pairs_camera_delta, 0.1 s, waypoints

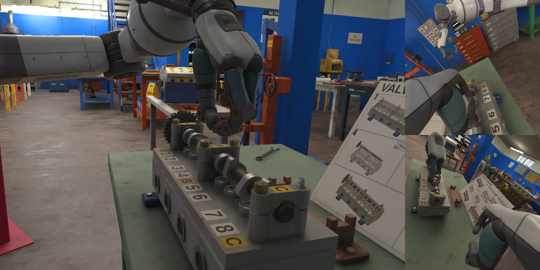R 215 52 148, -5 97 22, 43 -18 89, 10, tips 24 37 133, 26 80 135, 9 54 92. L 26 -2 450, -5 97 23, -49 -23 84, 0, tips 24 -42 132, 27 -71 135, 9 -55 79. Base. Camera 297, 4 -97 -23

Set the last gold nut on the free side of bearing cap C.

R: position x=+0 y=+0 z=+0 | L: position x=+54 y=+0 z=-57 rotation rx=-0.1 ry=-6.3 rz=-1.9 grip=+1 thumb thumb_x=+0 thumb_y=-4 thumb_z=-2 index index_x=+1 index_y=+5 index_z=-2 middle middle_x=+0 middle_y=+0 middle_z=+0 | base forward=+0 left=+0 turn_left=+0.0
